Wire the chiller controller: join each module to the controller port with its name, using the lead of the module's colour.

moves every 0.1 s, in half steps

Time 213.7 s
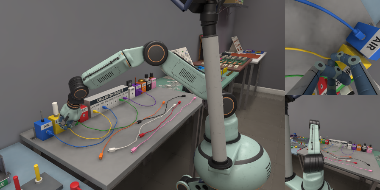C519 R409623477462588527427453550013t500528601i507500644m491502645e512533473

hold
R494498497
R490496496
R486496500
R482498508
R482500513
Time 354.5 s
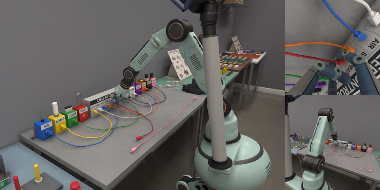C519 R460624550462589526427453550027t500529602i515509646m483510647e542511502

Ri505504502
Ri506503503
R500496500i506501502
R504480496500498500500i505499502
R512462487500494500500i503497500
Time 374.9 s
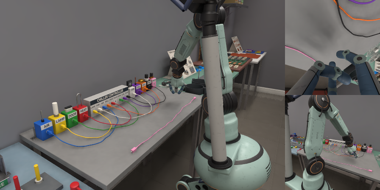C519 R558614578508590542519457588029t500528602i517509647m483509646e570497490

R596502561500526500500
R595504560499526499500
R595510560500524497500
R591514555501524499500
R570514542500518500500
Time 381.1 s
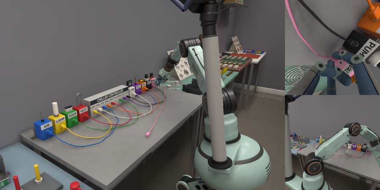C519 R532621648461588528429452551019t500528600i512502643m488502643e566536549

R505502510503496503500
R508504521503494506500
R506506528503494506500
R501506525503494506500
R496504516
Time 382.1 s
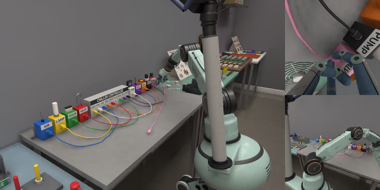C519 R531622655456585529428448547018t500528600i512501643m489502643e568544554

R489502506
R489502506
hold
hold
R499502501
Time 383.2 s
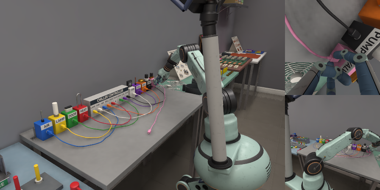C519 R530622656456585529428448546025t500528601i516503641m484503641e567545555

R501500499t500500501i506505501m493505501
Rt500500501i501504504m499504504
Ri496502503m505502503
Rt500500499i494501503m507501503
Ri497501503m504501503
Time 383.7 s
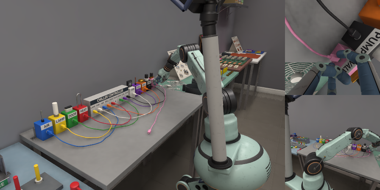C519 R530622656456585529428448546029t500528602i518508644m483508644e567544555

hold
Ri500501502
hold
R501500499t500500501
R508502494497500497500
R517504488497502494500
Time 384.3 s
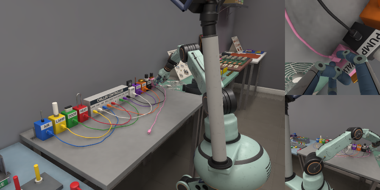C519 R531623655457586528428449547029t500528602i517510647m483509646e567544555

R521504484496504493500t500500501
R518504484494504495500
R511502491
R506502497499500499500
R501500499
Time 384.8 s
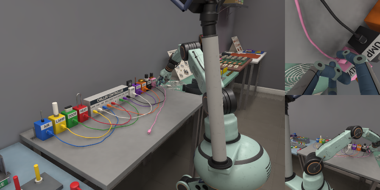C519 R535623652461588526427453550029t500529602i517510647m483509646e568542553

hold
Ri492495500m508496500
hold
Rm507496500
hold
hold
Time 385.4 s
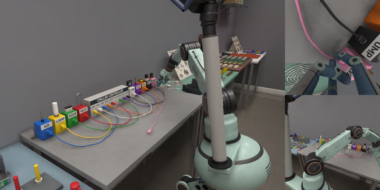C519 R535623652461588526427453550018t500528603i510505647m491506647e568541553

hold
hold
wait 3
R494500503
R489500506
R487500507i497500499m501500500
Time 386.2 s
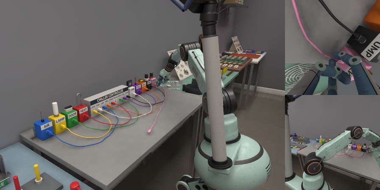C519 R534624653461588526427453550017t500528603i510505647m490505647e567542554

R489498506t500500499i496501499m502500500
Rt500500498i495502498m503502500
R494500503i494504498m504506500
Ri493506497m505509500
Ri492508497m506513500
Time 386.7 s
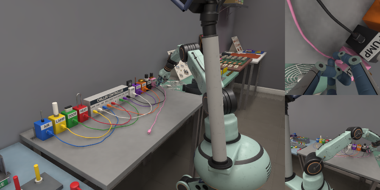C519 R533624653461588526427453550016t500528601i510503646m491502646e567544554

Rt500500501i493505499m506508500
Rt500500502i483492489m515495491
Ri482492488
Rm514496491
Ri485498492m512500494
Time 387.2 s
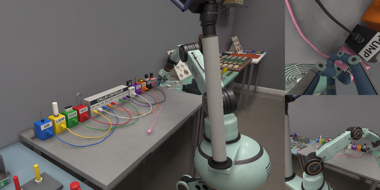C519 R532623653461588526427453550014t500528603i508500644m492498644e567544554

Rt500500498i487500493
Ri487500494m512502494
hold
hold
hold
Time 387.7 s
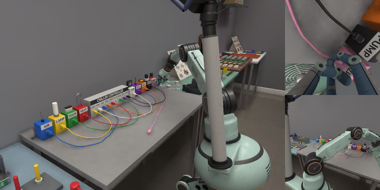C519 R532623653461588526427453550014t500528600i508500644m491499644e567544554

hold
R500496503
R497492506
R490492507
R486496509
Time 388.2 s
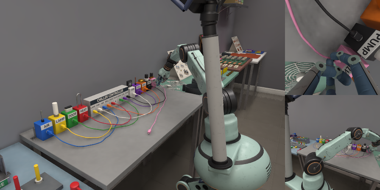C519 R532622654461588526427453550015t500528601i508497643m491497643e567544554

R482500510
R480500509
R485500508
hold
hold
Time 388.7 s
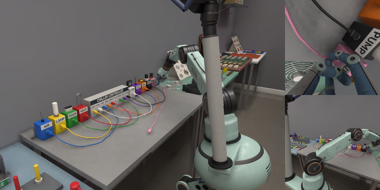C519 R530622655461589526427453550017t500528600i508494642m491494642e566546555

R496502502t500500501i488506497m512507497
R501502499t500500502
R507502496
R507502496
R506502497
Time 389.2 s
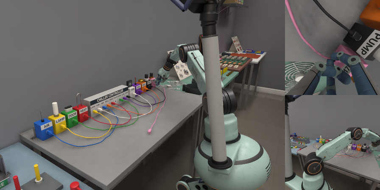C519 R531622654461588526427453550014t500528603i507500644m491499644e567544554

hold
hold
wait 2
Rt500500499i507504501m494504500
Ri508505499m492505499
Rt500499500i508505499m492505499
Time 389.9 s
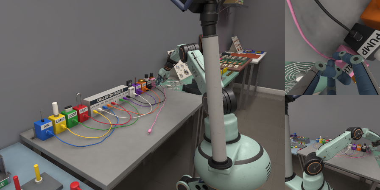C519 R532622654461588526427453550021t500529602i512504644m487503644e567544554

Rt500500501i508505499m491504499
Ri507505502m494504501
Ri503504503m498503502
Rt500500499i500502503m502503503
Rt500499498
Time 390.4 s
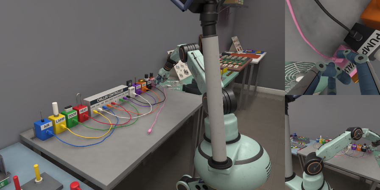C519 R532622654461588526427453550030t500528602i518509646m481509646e567544554

hold
Ri499500500
hold
Rt500501501
R500496500
R504482496500498500500t500501501
R508466488500496500500t500500501
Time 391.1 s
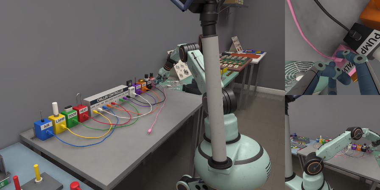C519 R532621654461588526427453549029t500529602i517509646m483509646e567543554

R507456457500486500500
R502456425500474500500
R495470404500466497500
R489490396500464497500
R486500393499464499500
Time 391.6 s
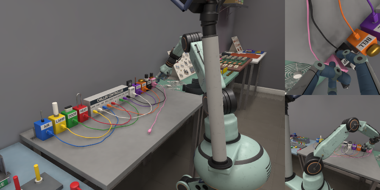C519 R532612634457588517417453531029t500528602i517509646m483509646e567527542

R486500393499462499500
R486502393499462499500
R484502391497462497500
R483502390497462497500
R483502390499462499500
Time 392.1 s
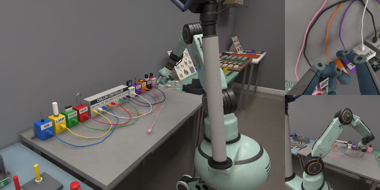C519 R528612604455589502411455501029t500528602i517509646m483509646e566514528

R484502391499462499500
R484502391499462499500
R481502392499462499500
R481502392499462499500
R483502393499462499500
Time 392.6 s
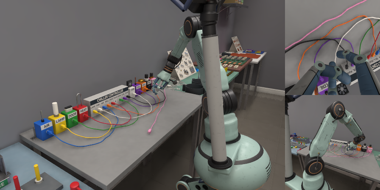C519 R523613575457589487415455471029t500528602i517509646m483509646e564506513

R483502393499464499500
R481500392499464499500
R482500394499462499500
R482502394499462499500
R480502393499464499500
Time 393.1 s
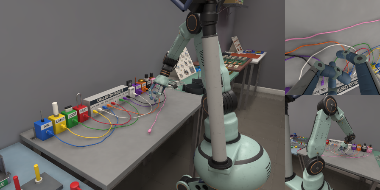C519 R519613548464590474428456446029t500528603i517509646m483509646e565501500

R481500392500464500500
R481500392500464500500
R481500392499462499500
R480500393499464499500
R479502392500464500500
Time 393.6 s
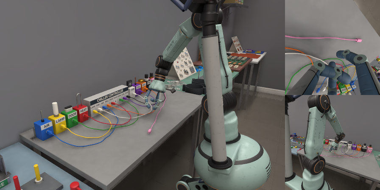C519 R514613516477591464452457423029t500528602i517509646m483509646e568497489

R480504393500464500500
R480510393500464500500
R482514400497468500500
R485514423497476500500
R490512449499486501500
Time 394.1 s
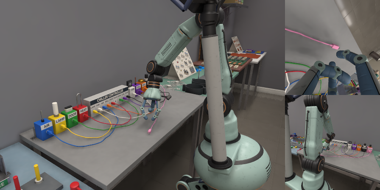C519 R509616489489591459477458412029t500528602i517509646m483509646e570497486

R495506476500494500500
R498502493
hold
R500500500
R501502501
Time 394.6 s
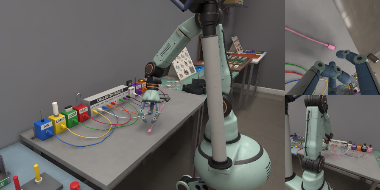C519 R509617486491591459479458412029t500528603i517509646m483509646e569497486

R504516501499504501500
R507534504499506501500
R507546504500508500500
R506550503500506500500
R504540501500504500500
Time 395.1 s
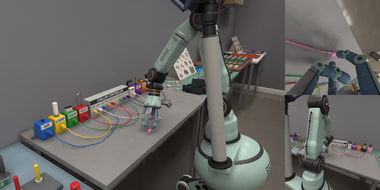C519 R510626486488590459475457413029t500528602i517509646m483509646e563499489

R501524501
R500510500
hold
hold
Ri486493495m514492494
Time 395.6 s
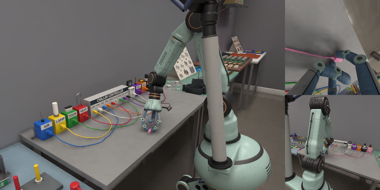C519 R510629487488590459475457413029t500528602i517509646m483509646e561500491

Ri483491490m517491490
Ri483491490m517491490
Ri482493489m518493489
Ri481496489m520497489
Ri480498489m520500489
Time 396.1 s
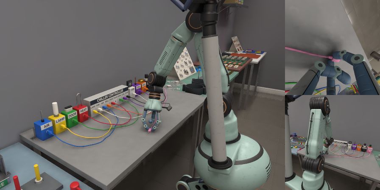C519 R510629486488590459475457413019t500528603i512502643m489501642e561500491

hold
Rt500500499
Rt500500498
hold
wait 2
R497484503500504500500
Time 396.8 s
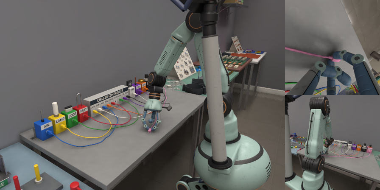C519 R510629487488590459475457413019t500528601i512502643m489502642e561500491

R496466507500510500500
R491456516500522500500
R482456525499532501500
R474464533499536501500
R469472539499538501500
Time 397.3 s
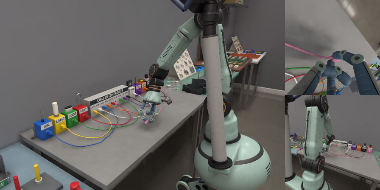C519 R506619492479590462456457421019t500528601i512502643m489502642e569497486

R466480542499538501500
R464486543499538501500
R463490542499538501500
R463492542499540501500
R463494542500540500500
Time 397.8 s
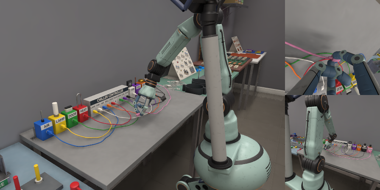C519 R496615504465589471431455443019t500528601i512502643m489502642e568497487

R463496542500538500500
R462498544499538501500
R463498545500538503500
R463496545500540503500
R464496543500540503500
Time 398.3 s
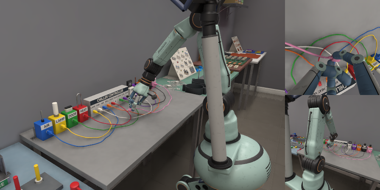C519 R486614516457589485416454471019t500528601i512502643m489502642e565498489

R466496545501538501500
R469496545501538501500
R470494549500538503500
R472494550499538501500
R476494552500538500500
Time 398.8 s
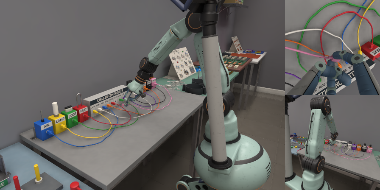C519 R478613528453588499412453499019t500528601i512502643m489502642e561500492

R477496553501540501500
R479496554501540501500
R480500553501538501500
R479508552501538501500
R476518549500538503500
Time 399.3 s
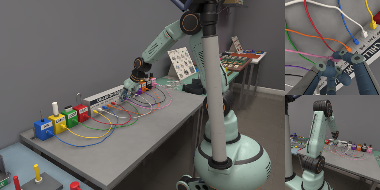C519 R472613543456588516417453530019t500528601i512502643m489502642e555503496

R470530540500532503500
R470538532501522501500
R476532519501512501500
R488520510
R496508504500502500500
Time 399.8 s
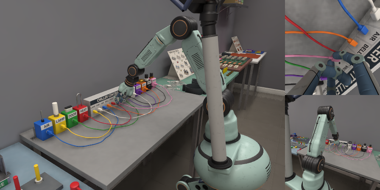C519 R465621552459587526426452547019t500528601i512502643m489502642e546508501

hold
hold
hold
R503504511501500501500
R506506522503500503500
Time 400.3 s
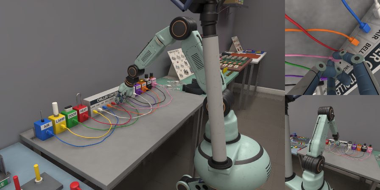C519 R465622554459587527427451547019t500528601i512502643m489502642e546509501

R505506527504500504500
R504504525
R499502518501502501500
R493502510
R492500506
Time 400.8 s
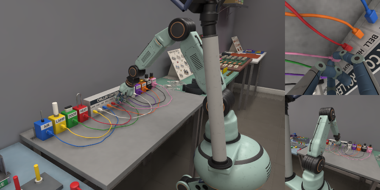C519 R465622559457586528428449546019t500528601i512502643m489502642e545510504

R492500506
R492500506
R492500506
R490500507
R490502507
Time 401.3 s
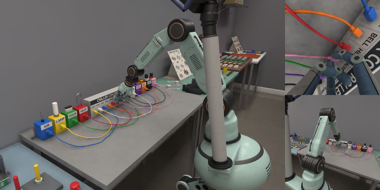C519 R464622560457586528428449546018t500528601i512500642m489500641e544511504

R493502504
hold
R497500500
hold
hold
Rt500500502i499503498m499504499
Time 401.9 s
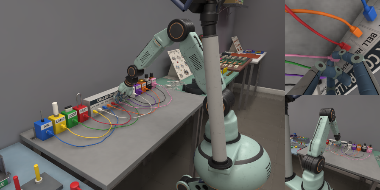C519 R463622560457586528428449546018t500528601i512500642m489500641e544511504

Ri508505499m492505499
hold
R500502500i508504498m492504498
Rt500500499i506505502m493506503
Rt500500498i500504504m499504505
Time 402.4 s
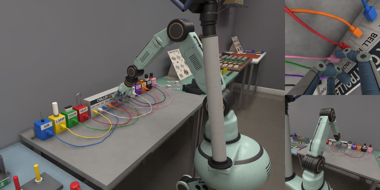C519 R463622560457586528428449546031t500528602i521505640m480506640e543511504

Ri495503503m505502503
Ri490501502m511499501
Ri496501503m507500502
Rt500500501i500501503m501501503
Rt500500502m496502503
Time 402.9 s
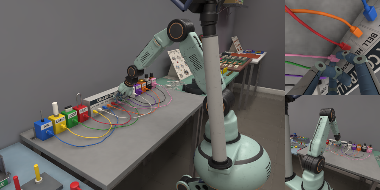C519 R463622560457586528428449546026t500528601i516509646m486509645e543511504

hold
hold
R506500497499500499500m499500500
R514502491497502497500
R521504487496504496500
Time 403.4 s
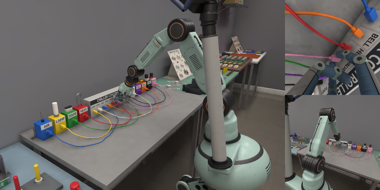C519 R465623559458586528428450547029t500528602i517509647m483510647e544510504

R522504485494504495500
R515502490
hold
hold
Ri497498500m503499500
Ri492496500m508495500
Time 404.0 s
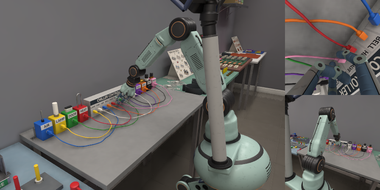C519 R468623557461588526427453550028t500528602i516509647m483510647e545509503

hold
hold
hold
hold
Ri498499500m503499500
